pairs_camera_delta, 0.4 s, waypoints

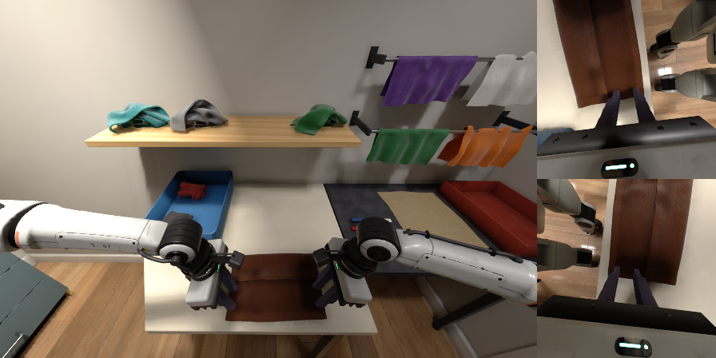R 136 307 478, -23 77 59, 1 -61 79, 31. L -97 310 474, 22 77 59, -1 61 -79, 31. Base. Head 0 38. Camera 575, 0 -79 -61

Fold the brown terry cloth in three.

R: position x=+0 y=+17 z=-13 rotation rx=+0.0 ry=+0.1 rz=-0.5 | L: position x=+2 y=+18 z=-12 rotation rx=+0.1 ry=+0.3 rz=-0.4
